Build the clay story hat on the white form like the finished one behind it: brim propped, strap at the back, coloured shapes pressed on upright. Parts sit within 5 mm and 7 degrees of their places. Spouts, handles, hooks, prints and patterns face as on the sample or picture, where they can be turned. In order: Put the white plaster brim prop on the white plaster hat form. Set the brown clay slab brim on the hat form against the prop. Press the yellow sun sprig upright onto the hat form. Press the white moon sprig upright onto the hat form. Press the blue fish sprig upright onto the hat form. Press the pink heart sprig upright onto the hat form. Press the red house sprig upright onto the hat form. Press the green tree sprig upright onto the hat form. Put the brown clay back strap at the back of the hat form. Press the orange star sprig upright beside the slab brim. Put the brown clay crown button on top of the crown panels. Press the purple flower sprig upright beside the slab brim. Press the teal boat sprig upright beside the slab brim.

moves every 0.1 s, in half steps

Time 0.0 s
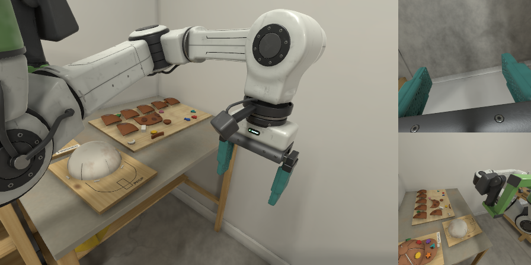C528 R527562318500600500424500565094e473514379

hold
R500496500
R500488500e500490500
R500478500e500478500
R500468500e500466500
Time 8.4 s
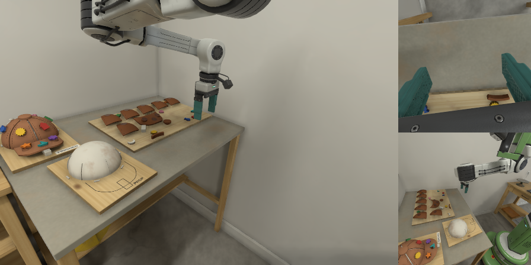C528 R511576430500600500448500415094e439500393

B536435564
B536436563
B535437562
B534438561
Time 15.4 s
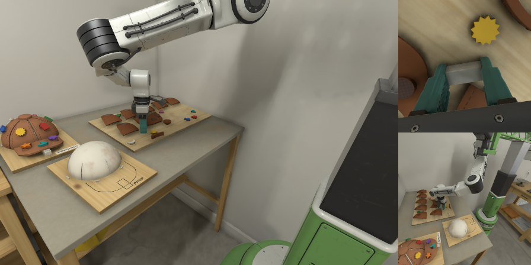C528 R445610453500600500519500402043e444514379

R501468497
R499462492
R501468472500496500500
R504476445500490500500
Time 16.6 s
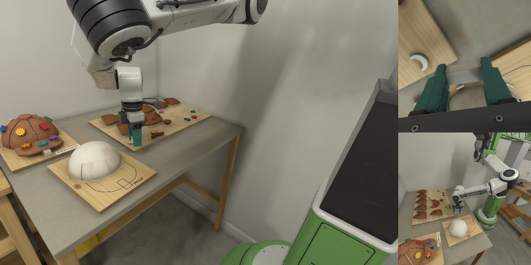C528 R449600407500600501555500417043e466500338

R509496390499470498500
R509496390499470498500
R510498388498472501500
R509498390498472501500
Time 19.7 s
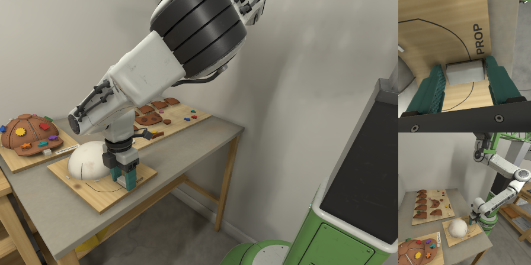C528 R452610364500600500583500444054e500501319

R502500499
R502490499
R502478499500500500528
R500464506
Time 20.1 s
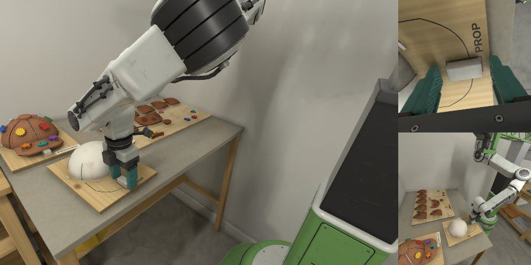C528 R452607364500600500583500444068e500500318

R501452515501500502500
R500438534501500504500
R500430553504502505500
R500432577504502505500e475472503
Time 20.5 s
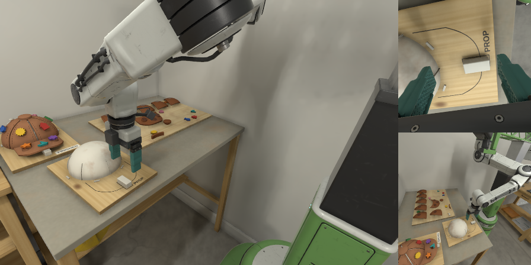C528 R452596371498600501583503444083e500494317

R501442591504502505500e459484511
R501456602504502505500e445502520
R502470606506502504500e440520528
R502482612506502504500
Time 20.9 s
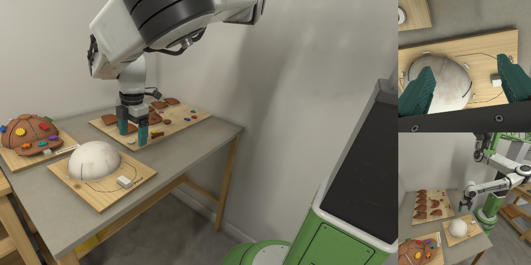C528 R452586391494600504582507443083e489493321

R500492613505504507500
R502500612505504507500
R502504612504502505500e425554563
R502508612504502505500e425554574
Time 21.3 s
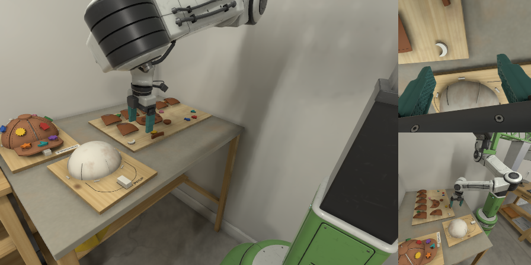C528 R453586418490599508580513442083e474504332

R500512613505502507500e429554581
R501516610505502507500e439556584
R501516610506502506500e445554590
R501518610506502506500e451552594
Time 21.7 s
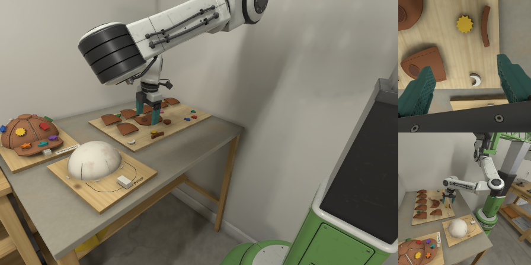C528 R453589438486598511579518441083e460515350

R501520610505502507500e457550598
R501520610505502507500e463544603
R503518607505502507500
R501516597504502505500
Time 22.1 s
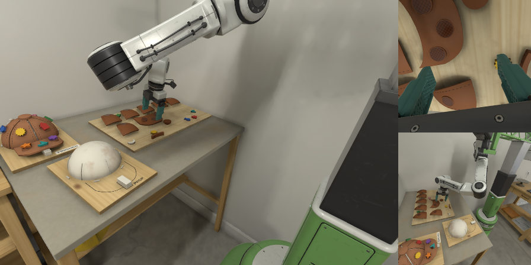C528 R453594464481597514577524441083e452525371

R503512584504502505500
R500506559
R501500538e491504535
hold
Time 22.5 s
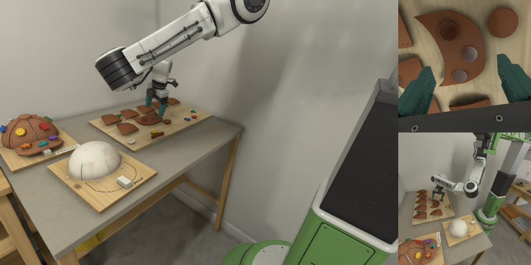C528 R453595475480597516576526440083e450529384

R499500504
R500500500
hold
hold
R498512501501502502500
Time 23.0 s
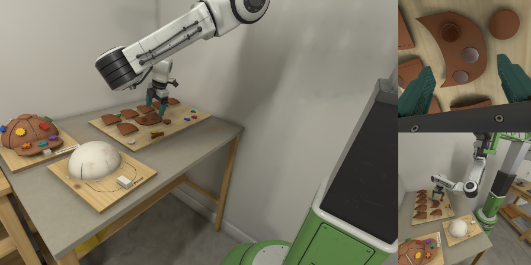C528 R453595475480597516576526440083e450529385

R494526502
R491540505
R492546507
R492542507e507514508
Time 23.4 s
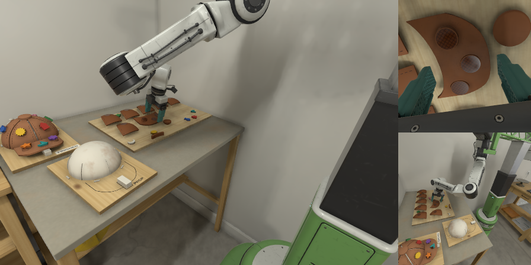C528 R452603476479596516575526440083e452532386

R493530505e502506506
R497516503
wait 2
R500500500500500500460
R500500500500500500460
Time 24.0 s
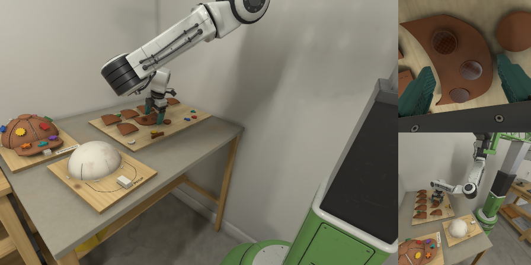C528 R451607477479596516575527440083e452533387

R500500500500500500460
hold
R500498500500500500460
R502498499500500500490
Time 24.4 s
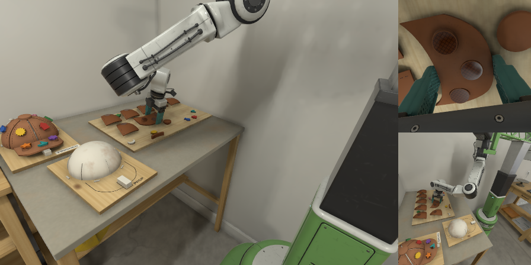C528 R451607477479596516575526440071e452533387

R502498499500500500490
R500498500500500500490
hold
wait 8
R500486500
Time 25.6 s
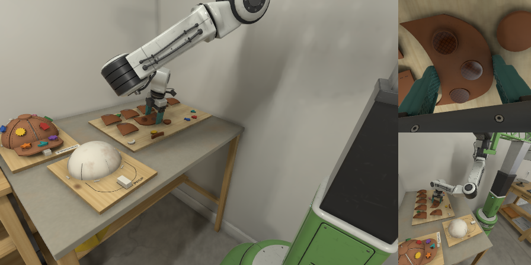C528 R451607477479596516575526440071e452533387

R501472497
R501464496
R500460489e491480486
R500452470499500498500e491472469
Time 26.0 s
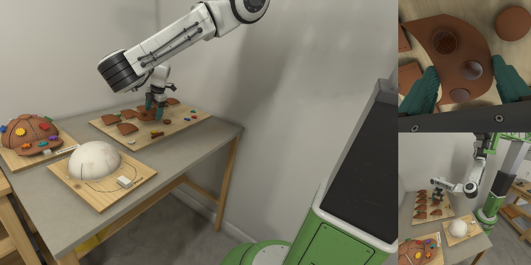C528 R451599475479596516575526440071e451531385

R497448446499498496500e496466446
R497446422496498495500e503462425
R500446404496498495500e510454411
R500450394496498495500
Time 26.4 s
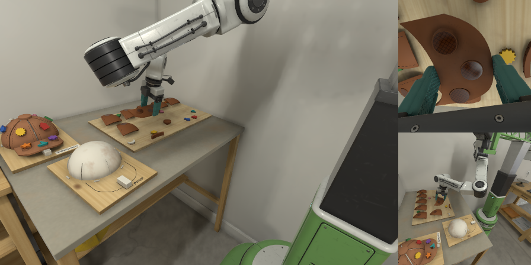C528 R450588458482597514577523440071e451523371

R499458390495498493500
R499464390495498493500
R498470388494498494500e547446400
R499474386494498494500e555444406
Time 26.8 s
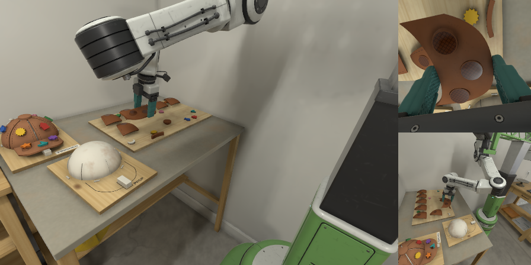C528 R450581435486598511579517441071e460513349

R498478384495498493500e567442408
R498484384495498493500
R496490384495498493500
R498498384495498493500
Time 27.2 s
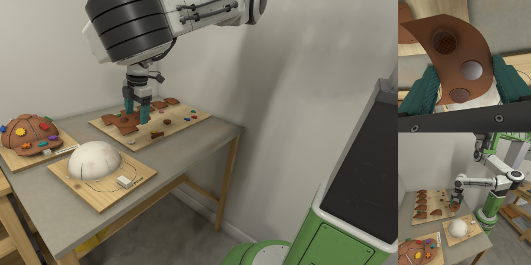C528 R450578410491599508580512441071e475502331

R498504384494498494500e581456441
R498510384494498496500e579460452
R497518386496498495500e576470462
R498530388495496493500e568480469
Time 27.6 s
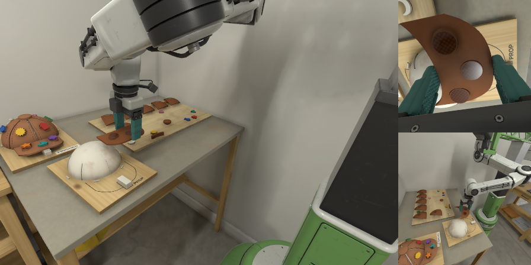C528 R449581386495600504581507442071e493494320

R498540394494498494500e555494480
R499548409494498496500e542504487
R499550426497498497500e528512494
R499542451497498497500
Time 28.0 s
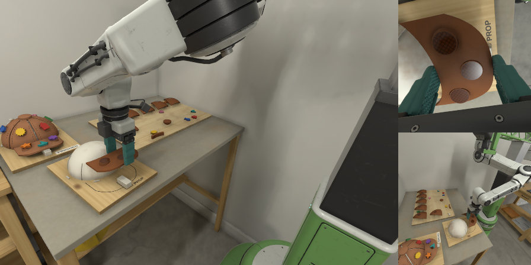C528 R449591368499600501582502443071e502494317

R501528472
R500512489
hold
R500498500
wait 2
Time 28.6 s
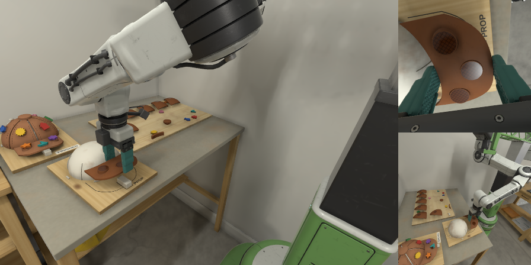C528 R449594366499600500583501444071e503496317

R501508502
R501518502
R501530502501500497500
R499536503
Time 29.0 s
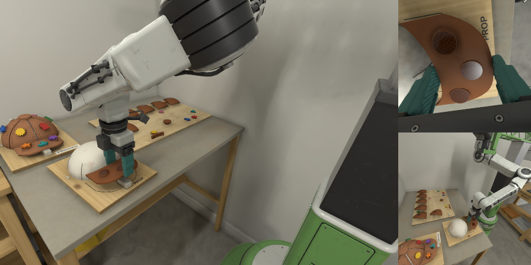C528 R449599366500600501583500444071e503499317

R497536503
R497530503
R499522503
R498514501
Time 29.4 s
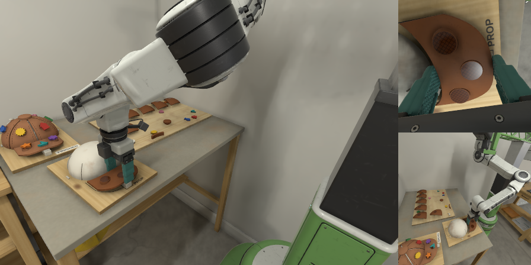C528 R448604367500600501583500444071e501504319

R500506500
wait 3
R500500500500500500510
R500500500500500500508
hold
hold
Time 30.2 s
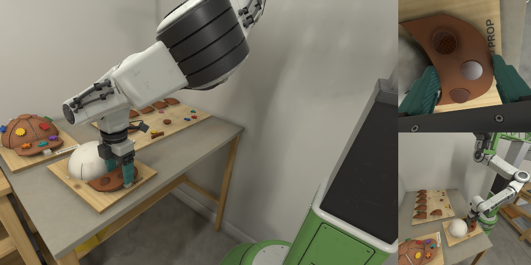C528 R448605367500600501583500444071e501504319

hold
hold
R500492500
R500480500e495482498
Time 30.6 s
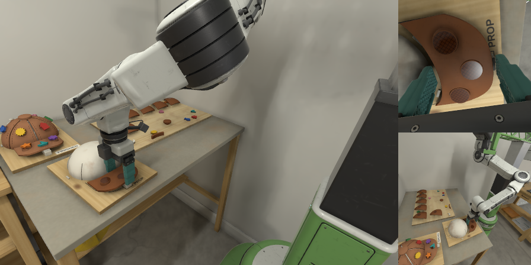C528 R448605367500600501583500444079e501504319

R501470502
R501464508
R503458525500508500463
R506456547500522500500
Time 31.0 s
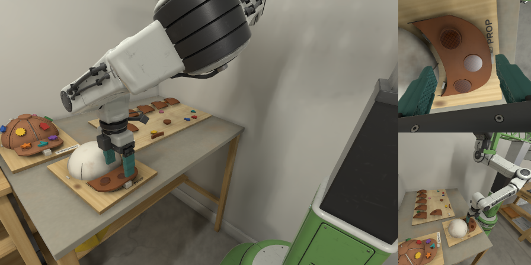C528 R448599368500600501582500443079e500499318

R509460573500538500500
R511470596500548500500e429486526
R512482610500552500500
R514492616499554498500
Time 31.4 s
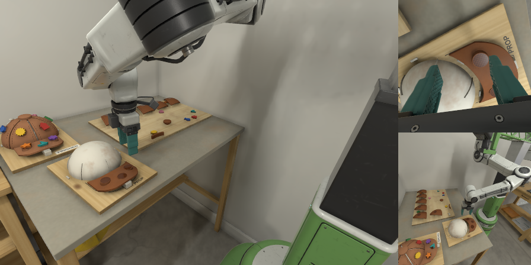C528 R451591387500600501559501419059e487496323

R516502615500554500500
R514508616500554500500
R514512614500554500500e404526581
R514514614500554500500e405524592
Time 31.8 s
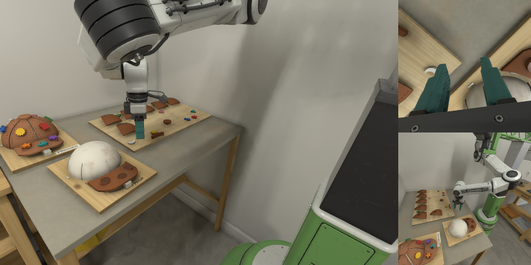C528 R453592409500600500528500404042e467502337

R513516612500554500500e415526599
R514516614500554500500e423528604
R513516608500552500500e434524605
R514514597500546500500e446520598
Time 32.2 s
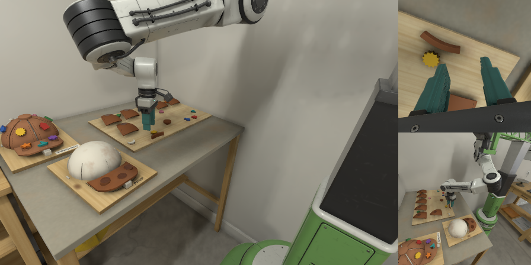C528 R456596435500600499484500401042e451507359

R510508575500536500500e463514579
R506504551502524499500e477506555
R504500528502512499500e489502527
hold
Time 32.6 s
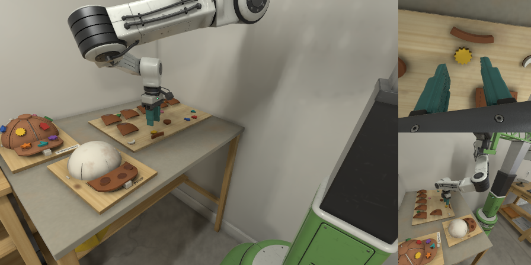C528 R458597447501600500465500406042e445509371

hold
R500500500
hold
hold
hold
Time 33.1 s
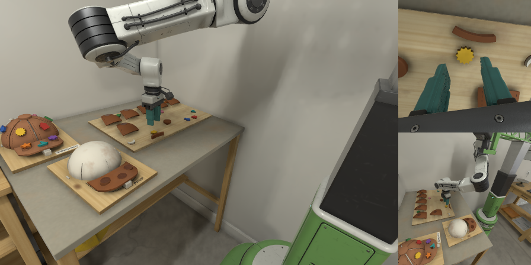C528 R458598448501600500465500406042e445509372

R500512500501502502500
R500526500
R500540500500504500500
R499548498
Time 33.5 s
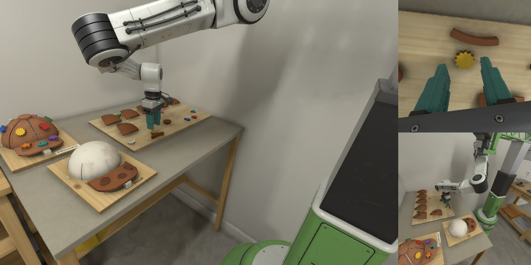C528 R458604448500600500463500407042e446512372

R502546499
R500534500
R500518500
hold
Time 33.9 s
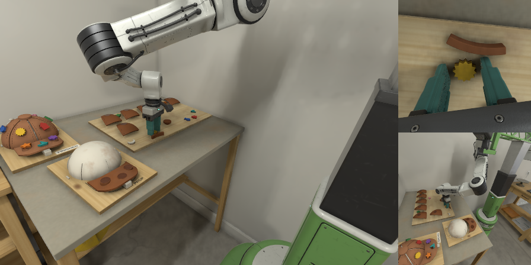C528 R458610447500600500463500407042e447516373

hold
R500498500501500502460
R500498500501500502460
R500498500500500500460
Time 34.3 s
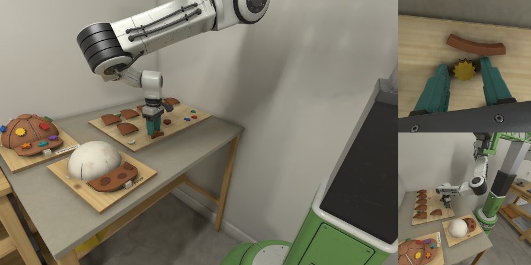C528 R458610447499600500463500407042e447516373

R500500500
R500500500500500500462
hold
hold
hold
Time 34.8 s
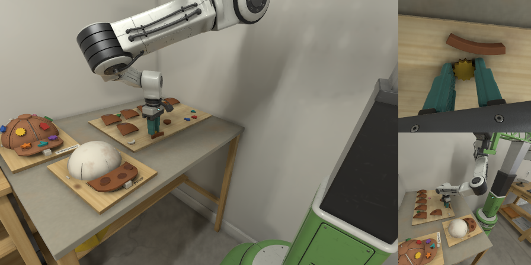C528 R458610447500600500463500407029e447516373

R500490500
R498478501
R484470502500496500500e490476502
R465466504497490499500e488474502
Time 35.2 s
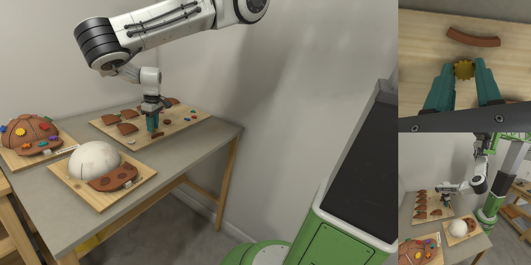C528 R456605448500600500465500406029e446514373

R439460507496478495500e489476506
R418454508494468494500
R404454511494460494500
R402458512492458495500
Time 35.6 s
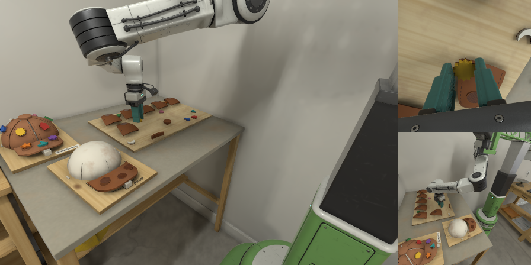C528 R438596450505600496488496401029e444509375

R409464512492462495500
R421472510492468496500e484484533
R443482508495476498500e488486526
R463492505497486499500
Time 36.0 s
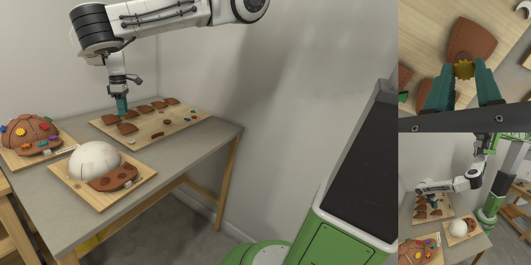C528 R423591452509599493509492401029e441506381

R482498502498494501500
hold
hold
hold
hold
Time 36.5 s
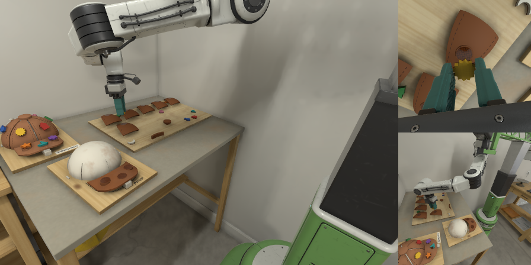C528 R422591452509599492511491401029e440506382

R502512499
R504526499
R506542498
R505548496503500501500
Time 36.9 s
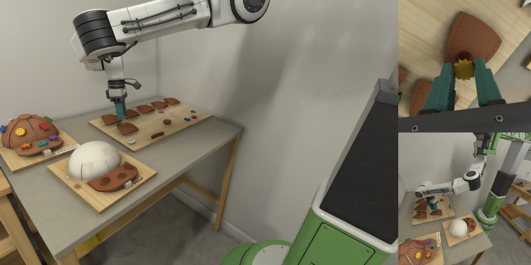C528 R422598451509599492511491401029e441509383

R505542496
R503530497
R502522499
R502518499
